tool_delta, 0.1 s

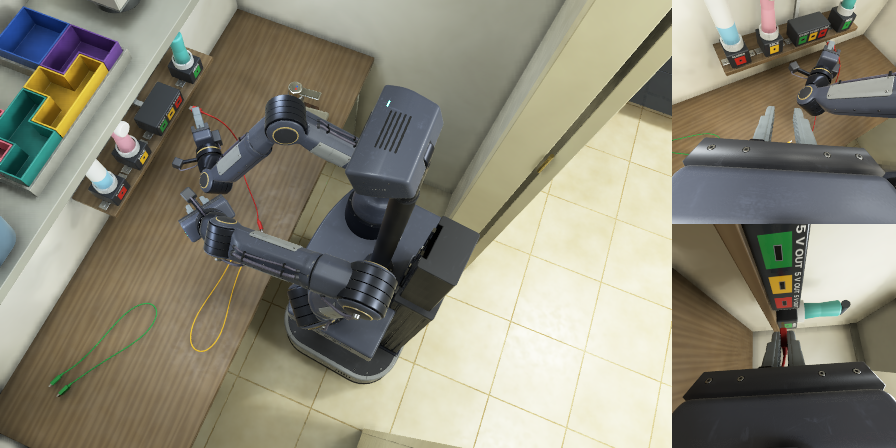R -356 1286 810, -32 1 95, 0 -100 1, 9. L -295 1151 474, -43 68 59, 81 0 59, 27. Base. Camera 1526, 3 94 35, 100 -3 0

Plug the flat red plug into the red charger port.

R506504507499500500491 L500500500500500500500 B500500500
